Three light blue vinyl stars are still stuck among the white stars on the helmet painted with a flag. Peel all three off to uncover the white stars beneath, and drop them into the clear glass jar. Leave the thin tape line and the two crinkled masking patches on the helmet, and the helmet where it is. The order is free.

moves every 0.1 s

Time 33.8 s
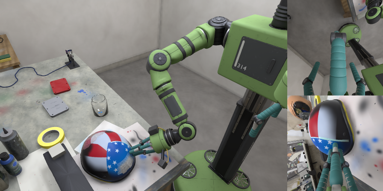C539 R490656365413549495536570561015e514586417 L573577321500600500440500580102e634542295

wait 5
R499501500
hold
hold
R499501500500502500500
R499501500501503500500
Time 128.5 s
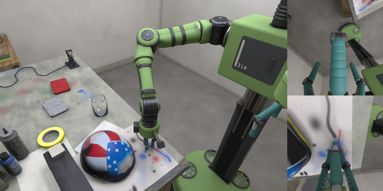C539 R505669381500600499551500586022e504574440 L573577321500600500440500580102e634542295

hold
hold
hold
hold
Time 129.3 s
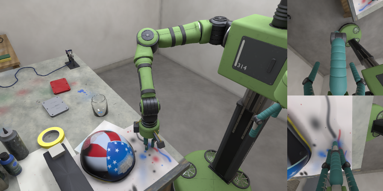C539 R505669381500600499551500586022e504574440 L573577321500600500440500580102e634542295

hold
hold
hold
hold
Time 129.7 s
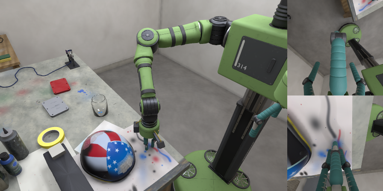C539 R505669381500600499551500586022e504574440 L573577321500600500440500580102e634542295

hold
hold
hold
hold
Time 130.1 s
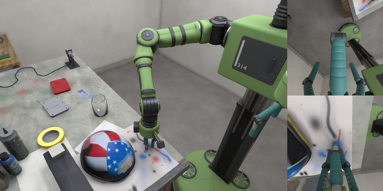C539 R505669381500600499551500586022e504574440 L573577321500600500440500580102e634542295

hold
hold
hold
hold
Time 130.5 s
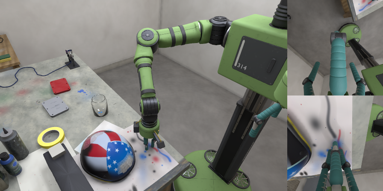C539 R505669381500600499551500586022e504574440 L573577321500600500440500580102e634542295

hold
hold
R498500498501500501505
R497501497
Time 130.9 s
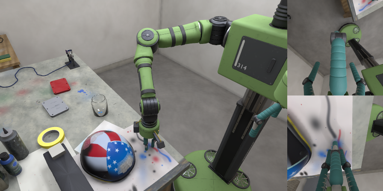C539 R505669381500600500551500586024e504574440 L573577321500600500440500580102e634542295

R496502496
R498503497
R499504498
R500505499
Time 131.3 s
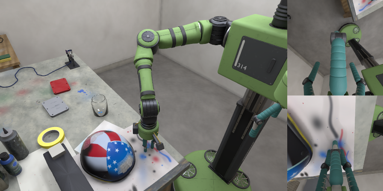C539 R505670380500600500551500586027e504575439 L573577321500600500440500580102e634542295

R500504500
hold
R500502501500500500490
R500502500500500500490
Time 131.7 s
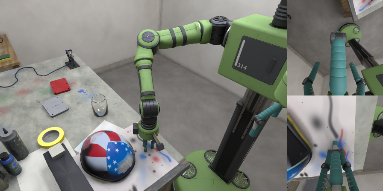C539 R505670380500600500551500586019e504575439 L573577321500600500440500580102e634542295

R499502500500500500490
R499502501
hold
hold
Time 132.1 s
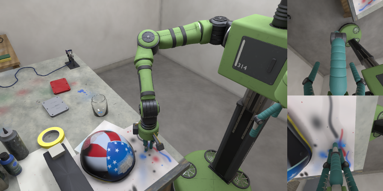C539 R505670380500600500551500586015e504575439 L573577321500600500440500580102e634542295

hold
hold
hold
hold
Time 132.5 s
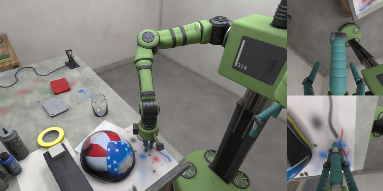C539 R505670380500600500551500586015e504575439 L573577321500600500440500580102e634542295

hold
hold
hold
hold
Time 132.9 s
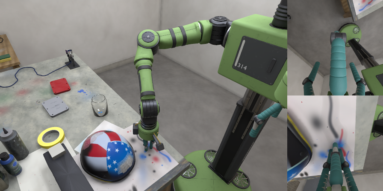C539 R505670380500600500551500586015e504575439 L573577321500600500440500580102e634542295

hold
hold
hold
hold
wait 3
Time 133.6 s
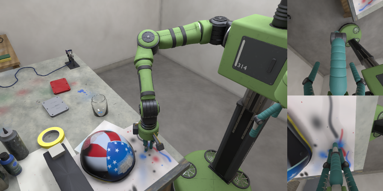C539 R505670380500600500551500586015e504575439 L573577321500600500440500580102e634542295

hold
hold
hold
hold
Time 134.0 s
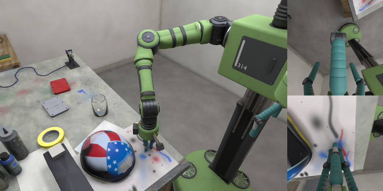C539 R505670380500600500551500586015e504575439 L573577321500600500440500580102e634542295

hold
hold
hold
hold
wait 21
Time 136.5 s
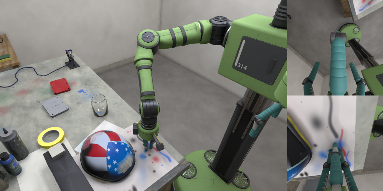C539 R505670380500600500551500586015e504575439 L573577321500600500440500580102e634542295

hold
hold
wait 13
R500501501
R501501501
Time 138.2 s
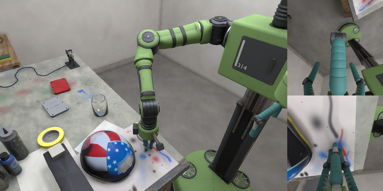C539 R505670380500600500551500586015e504575439 L573577321500600500440500580102e634542295

R502501502
R504501503
R505501503
R506501503
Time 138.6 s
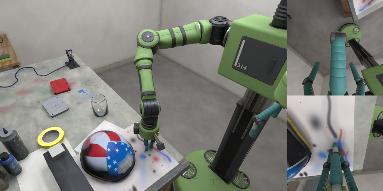C539 R505670381500600500551500586015e504575439 L573577321500600500440500580102e634542295

R506501503
R505501502
R504501502
R502501501
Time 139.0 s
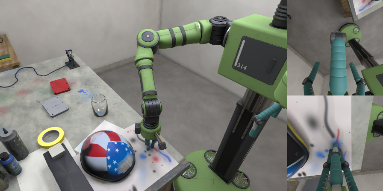C539 R507670381500600500551500586014e504575440 L573577321500600500440500580102e634542295

hold
hold
R502501501
R503501502
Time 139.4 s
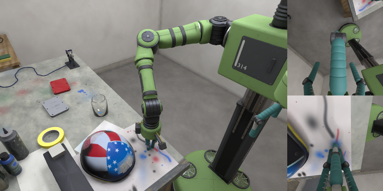C539 R507670381500600500551500586014e504575440 L573577321500600500440500580102e634542295

R505501503
R506501504
R508501505
R509501505
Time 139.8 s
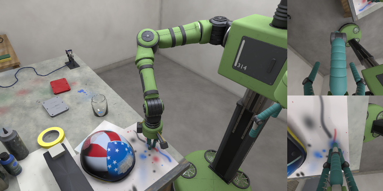C539 R509670382500600500551500586014e504575440 L573577321500600500440500580102e634542295

R509501505
R509501505
R509501505
R509501505
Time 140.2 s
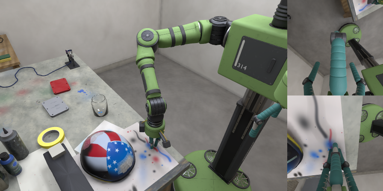C539 R511670384500600500551500586014e504574441 L573577321500600500440500580102e634542295

R508501504
R506501503
hold
hold
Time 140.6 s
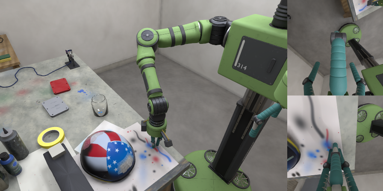C539 R513670384499600500551500586014e503574442 L573577321500600500440500580102e634542295

hold
hold
R500501501502500498500
R500500500503500496500
R499500500504500495500
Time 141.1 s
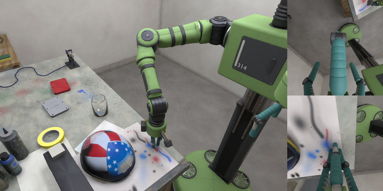C539 R513670384501600502551498586015e504574441 L573577321500600500440500580102e634542295

R499501500504500494500
R501501500
R502501501
R504502502
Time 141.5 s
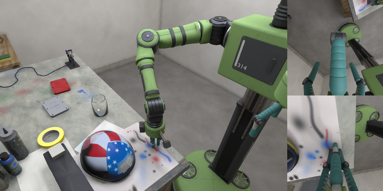C539 R513670384505600504551494586015e504575440 L573577321500600500440500580102e634542295

R506502503
R507502503
R508502504
R507502504
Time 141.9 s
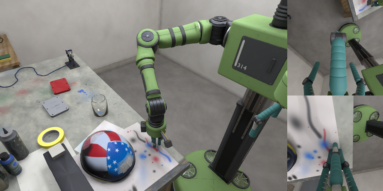C539 R514670385505600504551494586015e504575441 L573577321500600500440500580102e634542295

R506502503
R505502503
R504502502501500499500
hold
hold
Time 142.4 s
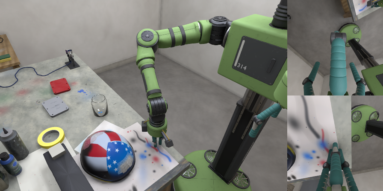C539 R515670385505600504551494586016e504575441 L573577321500600500440500580102e634542295

R504502502
R505502503
R506502503
R508502504
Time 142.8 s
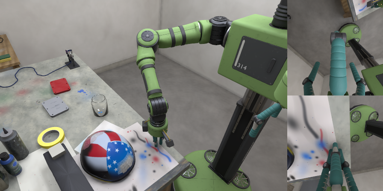C539 R516670386505600504551493586015e504575441 L573577321500600500440500580102e634542295

R510502505
R511502506
R512502506
R512502506e500498498
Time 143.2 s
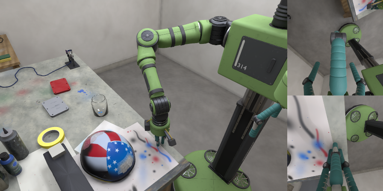C539 R518670387505600504551494586015e504575442 L573577321500600500440500580102e634542295

R512502506
R511502505
R512502506
R512502506
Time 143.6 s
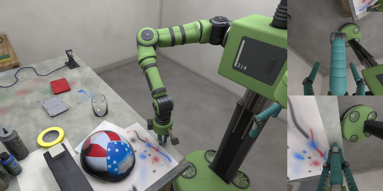C539 R521670388505600504551494586015e503574442 L573577321500600500440500580102e634542295

R512502506
R511502506
R510501504
R509501504
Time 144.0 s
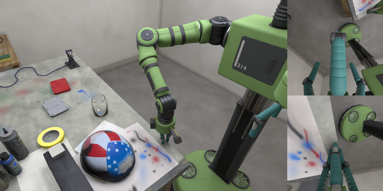C539 R524670390505600505551493586015e503574442 L573577321500600500440500580102e634542295

R508501503
R506501502
hold
hold
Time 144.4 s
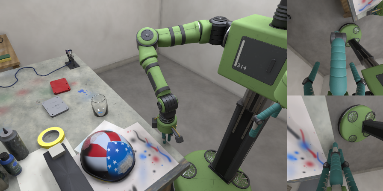C539 R526670391506600505551493586015e503574442 L573577321500600500440500580102e634542295

hold
R501499500499500501500
R500498498498500502503
R500496494497500503500
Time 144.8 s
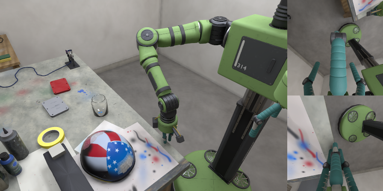C539 R526670391505600504551494586015e503574443 L573577321500600500440500580102e634542295

R498495489496497504500
R499496490497484503500
R499498493497468501500
R500499497498450500500
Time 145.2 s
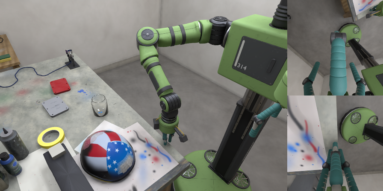C539 R526669388502600501541498591018e503573441 L573577321500600500440500580102e634542295

R500500499499437499500
R500500500499429500500e500499499
R500500500499426500500
R500500500499425499500
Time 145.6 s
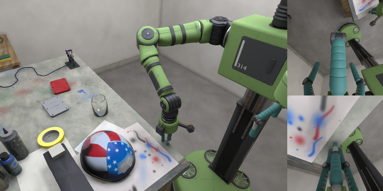C539 R526669388501600501474500597018e503572441 L573577321500600500440500580102e634542295

R500500500499427499500e500501501
R500500500499433499500
R500501500499444499500
R500503500500462500500
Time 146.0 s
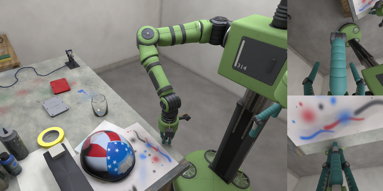C539 R526669388502600501414501550018e503572441 L573577321500600500440500580102e634542295

R500504500500478500500
R500504500
R500503500
hold
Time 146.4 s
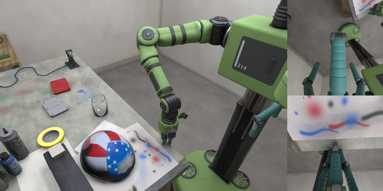C539 R526670388501600501408501539018e503572440 L573577321500600500440500580102e634542295

hold
hold
R498500498
R497500497
R496500496
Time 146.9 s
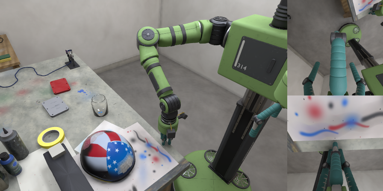C539 R525670387501600501408501539018e504572440 L573577321500600500440500580102e634542295

R496500496
R496500497
R497499498
R498498499
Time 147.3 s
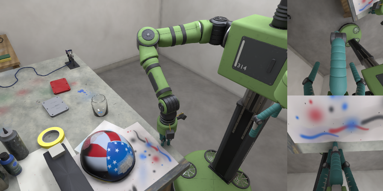C539 R524670386502600501408501539018e504572439 L573577321500600500440500580102e634542295

R498496499
R498495499
R498493499
R498492498
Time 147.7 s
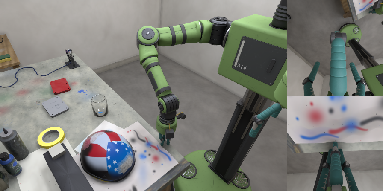C539 R524668386501600501408501539018e504572439 L573577321500600500440500580102e634542295

R498491498
R498491498
R498491498
hold
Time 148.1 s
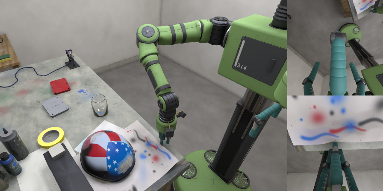C539 R523666386501600501408501539018e503570440 L573577321500600500440500580102e634542295

hold
hold
hold
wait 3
R499498500498500503500
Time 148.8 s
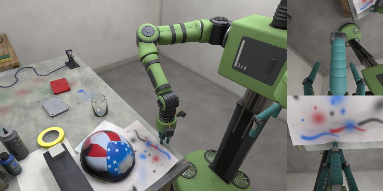C539 R523665385501600501408501539018e503569440 L573577321500600500440500580102e634542295

R499496500495500507500
R498494499491500511500
R498493499489500515500
R497492498487500517500
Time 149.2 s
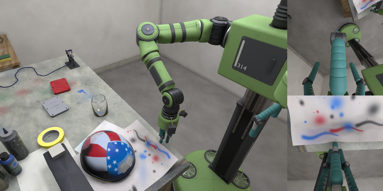C539 R522663385490599493408494539018e503568442 L573577321500600500440500580102e634542295

R496492497486500519500
R495492496485500519500
R495493495485500519500
R495493495485500519500
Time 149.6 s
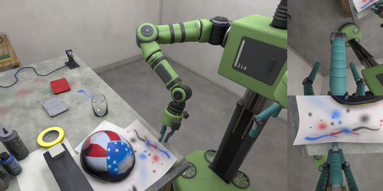C539 R521661385473594480410483540018e503570444 L573577321500600500440500580102e634542295

R495494495486500518500
R495495495487500516500
R496496496490500512500
R497498497493500508500
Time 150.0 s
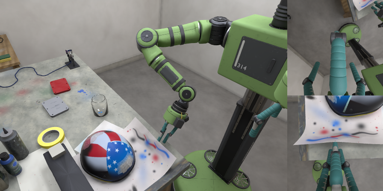C539 R520660383456584467414473544018e503575445 L573577321500600500440500580102e634542295

hold
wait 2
R501500500
hold
R500500500
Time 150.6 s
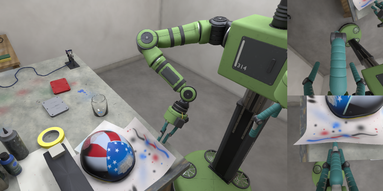C539 R519660383454582465415472544018e503577445 L573577321500600500440500580102e634542295

R498501499
R496502498
R492504496
R488506495501500499500
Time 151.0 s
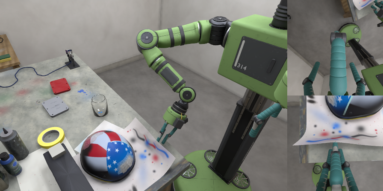C539 R519660382454582465415472544018e503577445 L573577321500600500440500580102e634542295

R486508494
R484510493e501508506
R484511492501500498500
R484512492502500498500
